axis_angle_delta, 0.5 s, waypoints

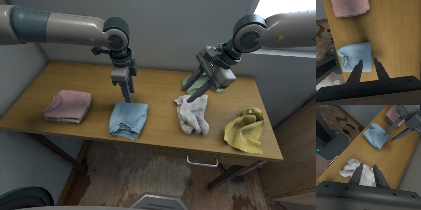R 513 -56 986, 0 42 -91, 87 46 21, 39. L 528 174 930, 0 0 -100, 100 0 0, 42. Base. Head 7 53. Camera 130 9 1413, 60 7 -80, 12 -99 0

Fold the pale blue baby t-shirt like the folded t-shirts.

right position: 0.3 2.3 0.0; rotation: 0.43 -0.29 0.86 0.1
left position: 0.1 2.2 0.0; rotation: 0.38 -0.92 0.04 0.4
base: -0.2 -1.9 0.0
head: -0.1 -0.1
